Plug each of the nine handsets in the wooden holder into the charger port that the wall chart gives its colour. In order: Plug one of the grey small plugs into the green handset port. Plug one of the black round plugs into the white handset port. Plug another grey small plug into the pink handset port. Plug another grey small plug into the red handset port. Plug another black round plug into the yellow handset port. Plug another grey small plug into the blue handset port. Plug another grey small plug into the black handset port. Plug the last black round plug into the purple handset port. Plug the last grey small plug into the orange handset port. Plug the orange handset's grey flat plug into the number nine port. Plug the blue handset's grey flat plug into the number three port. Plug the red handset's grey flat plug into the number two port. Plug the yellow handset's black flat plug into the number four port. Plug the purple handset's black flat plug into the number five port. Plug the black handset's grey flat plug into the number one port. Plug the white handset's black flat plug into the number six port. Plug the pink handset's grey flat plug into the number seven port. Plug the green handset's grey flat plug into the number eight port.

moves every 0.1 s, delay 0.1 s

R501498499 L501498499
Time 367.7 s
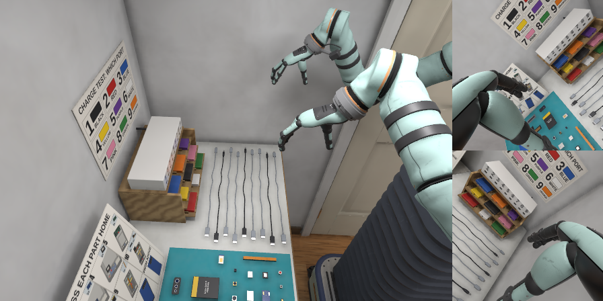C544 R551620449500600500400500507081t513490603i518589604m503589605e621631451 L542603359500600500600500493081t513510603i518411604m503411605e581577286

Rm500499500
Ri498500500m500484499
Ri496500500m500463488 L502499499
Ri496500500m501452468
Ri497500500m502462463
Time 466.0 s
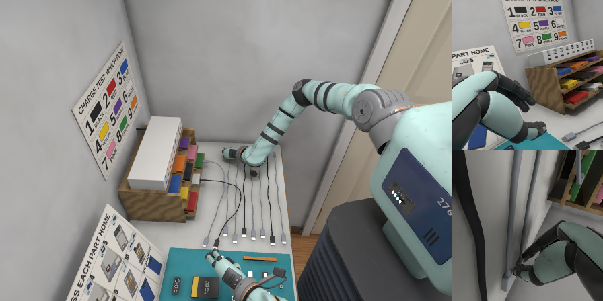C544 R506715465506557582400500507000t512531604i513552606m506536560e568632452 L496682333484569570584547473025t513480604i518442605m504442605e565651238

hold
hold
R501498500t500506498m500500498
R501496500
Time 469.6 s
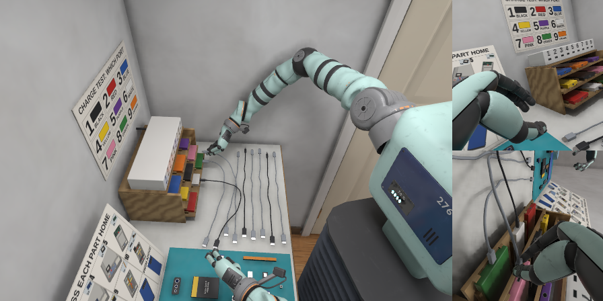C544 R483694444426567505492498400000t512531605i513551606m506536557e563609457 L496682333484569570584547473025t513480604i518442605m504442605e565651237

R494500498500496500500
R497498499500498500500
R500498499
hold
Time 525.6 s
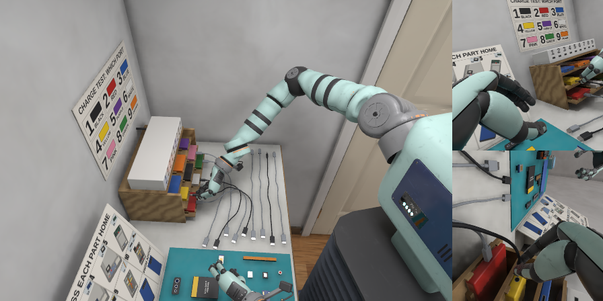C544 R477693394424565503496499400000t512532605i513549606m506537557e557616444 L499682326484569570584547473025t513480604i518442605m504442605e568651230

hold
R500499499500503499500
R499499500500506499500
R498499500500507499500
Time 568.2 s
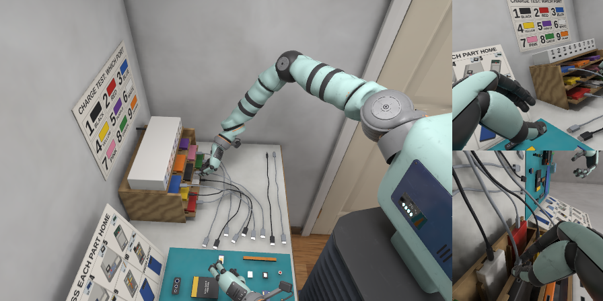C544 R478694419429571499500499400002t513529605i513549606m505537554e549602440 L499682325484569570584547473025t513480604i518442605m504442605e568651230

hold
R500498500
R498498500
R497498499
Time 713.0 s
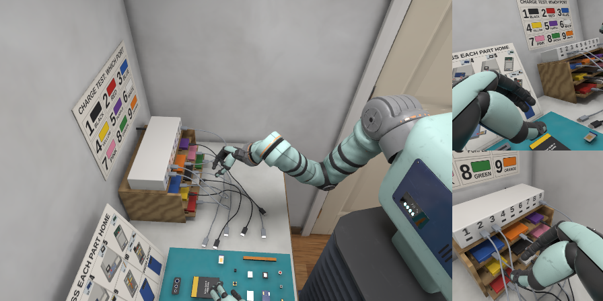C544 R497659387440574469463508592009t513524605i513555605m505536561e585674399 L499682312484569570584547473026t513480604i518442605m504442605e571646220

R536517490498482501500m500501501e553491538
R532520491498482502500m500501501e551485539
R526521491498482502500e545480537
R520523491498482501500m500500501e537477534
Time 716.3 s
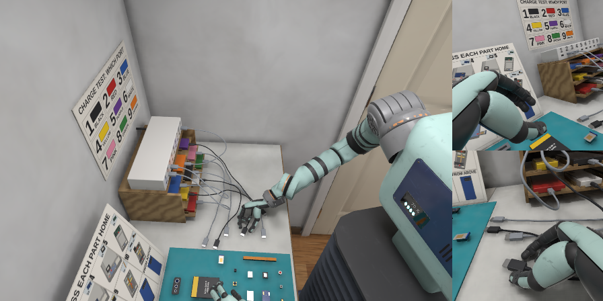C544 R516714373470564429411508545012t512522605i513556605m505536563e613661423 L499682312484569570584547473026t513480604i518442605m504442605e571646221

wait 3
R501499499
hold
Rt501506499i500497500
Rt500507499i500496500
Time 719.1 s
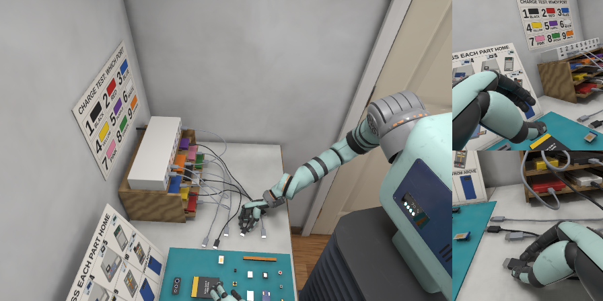C544 R516714373471564429411509545003t513529604i514551605m505538553e613661423 L499682312484569570584547473026t513480604i518442605m504442605e571646220

R501488499t500505499i500496499
R502484500501502501500t500501499m500500501
R503480500502504503500t501500500i500501501m500500502
R504476501502506504500i500500501m500499503
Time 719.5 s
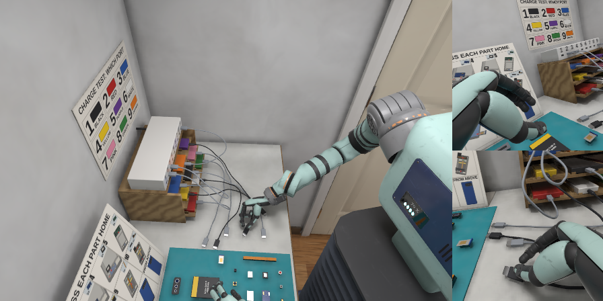C544 R517708373468565431412506548000t513532603i514548604m506538554e617661422 L499682312484569570584547473026t513480604i518442605m504442605e571646220

R504474504503508504500t500501500i500499500
R500505498499498499500t500501501i500499501m500499508
Rt499501501i500498501
Rt499501501i500498501
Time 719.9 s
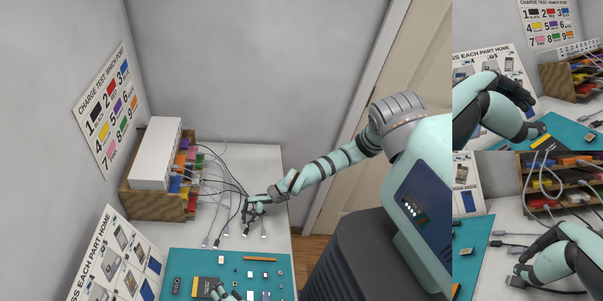C544 R517707373467565432413506548000t513532604i514548605m506536561e618661421 L499682312484569570584547473026t513480604i518442605m504442605e571646220

Rt499503501i500495500
R501498500t500504500i501495499
hold
Rt501508497i502491497m500500498
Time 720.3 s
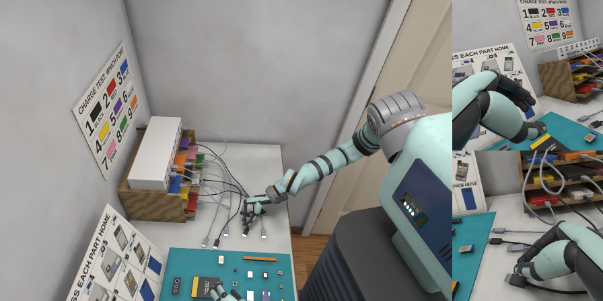C544 R517707373467565432413506548000t512534605i514544606m506536563e617661421 L499682312484569570584547473026t513480604i518442605m504442605e571646220

Rt501509497i501490497m500500497
R501500500500500501500t501508497i501491497
R501502500499500502500t501501499i500498499m500500499
R502503499497499503500t501492500i499511501m500500502
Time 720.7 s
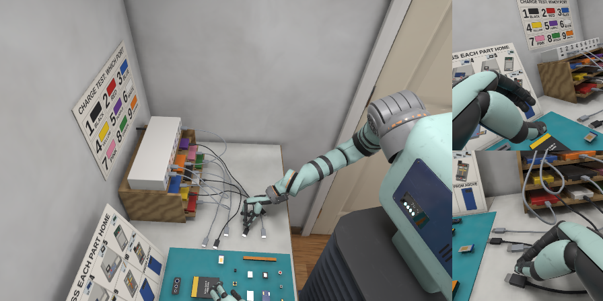C544 R517707373466564431413505548000t512535605i514543605m506536560e618661421 L499682312484569570584547473026t513480604i518442605m504442605e571646220

R502504499496499504500t500488500i498516501
R502504500496500504500t500488500i499512500
R502505499496499504500t500492500
R503505499496499504500
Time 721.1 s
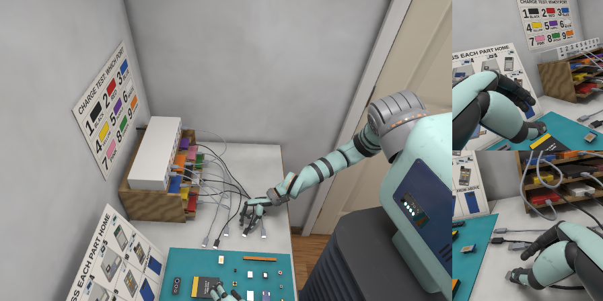C544 R517710373463558427412503547010t513523604i513556606m506536562e618662420 L499682312484569570584547473026t513480604i518442605m504442605e571646220

R502504499496499504500
R502504499496499504500
R502505499497500504500
R502504499498500503500
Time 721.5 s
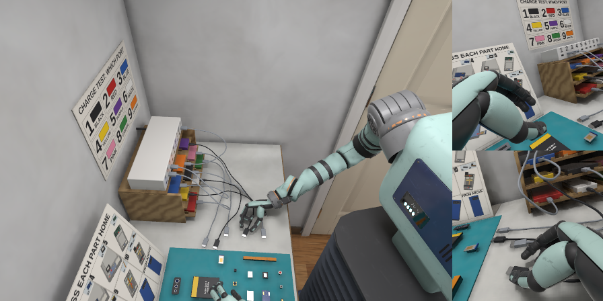C544 R518712372461551424411500546011t513522604i513556606m506536562e618662419 L499682312484569570584547473026t513480604i518442605m504442605e571646220

R501503500
R501503500
R501502500
R501502500
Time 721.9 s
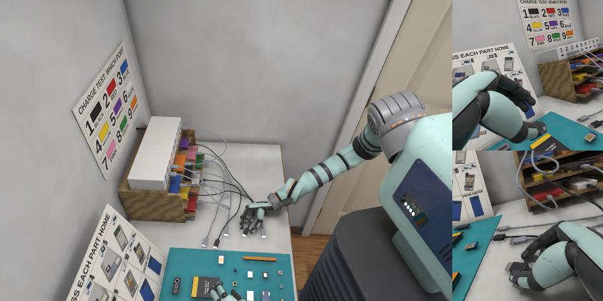C544 R518714372460550423411499546011t513522604i513556606m506536562e618663418 L499682312484569570584547473026t513480604i518442605m504442605e571646220

R501502500
R501502500
R501502500
R501498500i499501500
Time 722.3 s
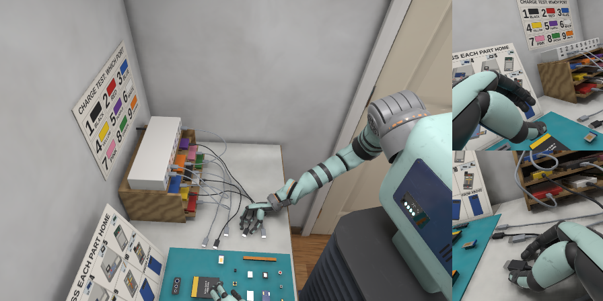C544 R518715372460550423411499546011t514522604i514556605m506536562e618663418 L499682312484569570584547473026t513480604i518442605m504442605e571646220

Rt498500500
hold
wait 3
R501499499t499503500i500497500
Rt499505500i500495500
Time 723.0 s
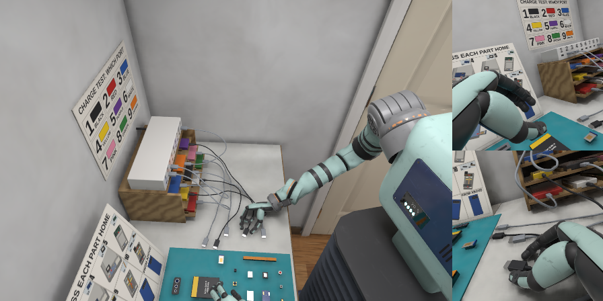C544 R518715372460550423411499546011t513522604i513556605m506536562e618663418 L499682312484569570584547473026t513480604i518442605m504442605e571646220

R501500500
Rt499505500i500494500
Rt499505500i500494500
Rt499505500i500493500
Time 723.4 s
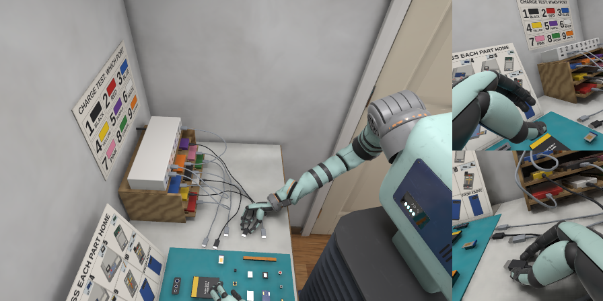C544 R518715372460550423411499546005t513527605i513552606m506536562e618663418 L499682312484569570584547473026t513480604i518442605m504442605e571646220

Rt500503499i501495498
Rt500507498i501492497m500500499
Rt500509497i502490496m500500497
Ri501491497
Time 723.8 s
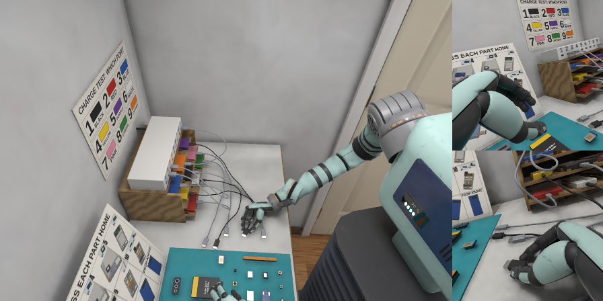C544 R518715372460550423411499546004t514527605i513551606m506537561e618663418 L499682312484569570584547473026t513480604i518442605m504442605e571646220

Ri501490497m500500497
Rt499509497m500500497
hold
hold
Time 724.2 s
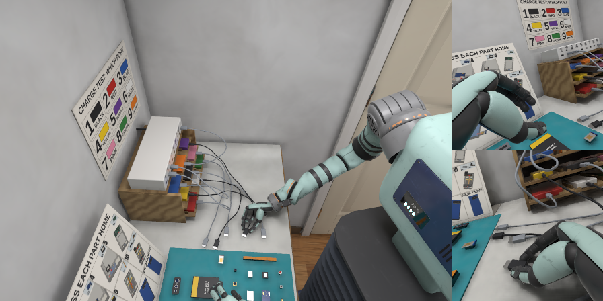C544 R518715372460550423411499546003t514527605i513550606m506537557e618663418 L499682312484569570584547473026t513480604i518442605m504442605e571646220

R501499499m500500497
R501498500
R501496500
R501494500t500508498i501491498m500501498
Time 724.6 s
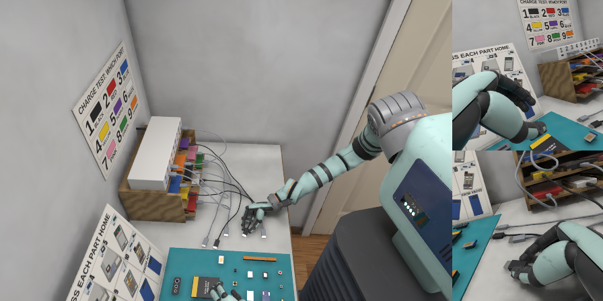C544 R518714372460550423411499546003t513528605i513550606m506537555e618663418 L499682312484569570584547473026t513480604i518442605m504442605e571646220

R501491500t500505499i501494499m500501499
R501488500m500500501
R501483500500501500500i501494498
R502480501501503499500m500499503
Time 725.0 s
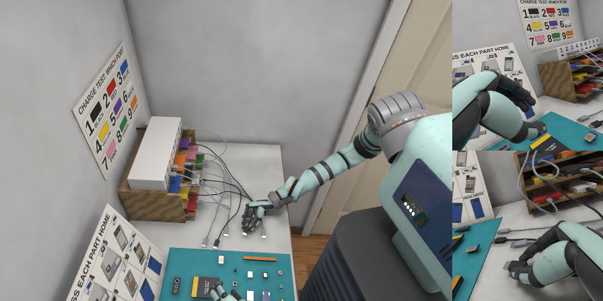C544 R518710372460550424411500546004t513527605i513550606m506537555e619662419 L499682312484569570584547473026t513480604i518442605m504442605e571646220

R503476503502504499500
R503473506502506499500t501507498
R503472508501508499500
R502471510501510500500
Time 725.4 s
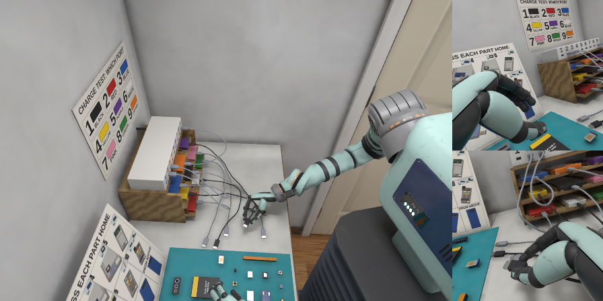C544 R518699375455553429416500554004t513527605i513551606m506536557e626661416 L499682312484569570584547473026t513480604i518442605m504442605e571646220

R501471514501512500500t501507498i501493498
R500472518501513500500t501508498i501492498m500501499
R499474521500514500500i501491497m500501498
R498476522500514500500t501509498i502490497e506505483
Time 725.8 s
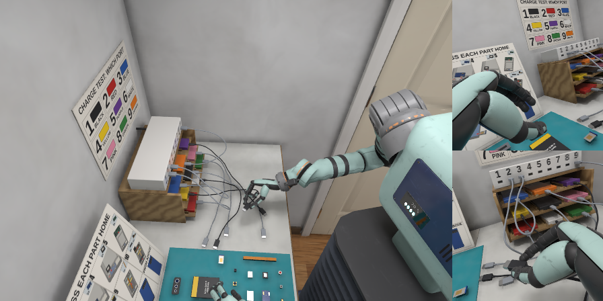C544 R518688383442555439428500569004t513528605i513551606m506537556e633662408 L499682312484569570584547473026t513480604i518442605m504442605e571646220

R496476522501513500500t501510497m500500498e501506485
R495477522501513499500t501510497m500500498e497507484
R494479520501514499500e493508486
R493480518501514500500e489508491
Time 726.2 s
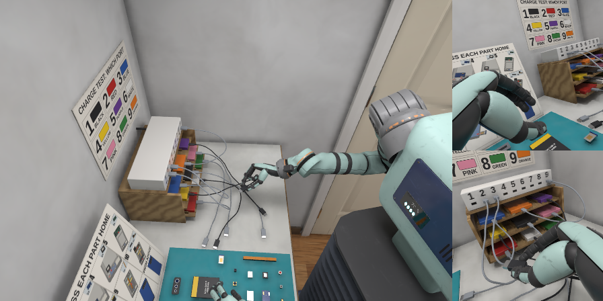C544 R516678393432556453443501582004t513528605i514550606m506537554e632665402 L499682312484569570584547473026t513480604i518442605m504442605e571646221

R490480516501514500500e483510497
R486481515500515500500e475511501
R480481515500515500500e467513498
R476481515501515499500e459515491
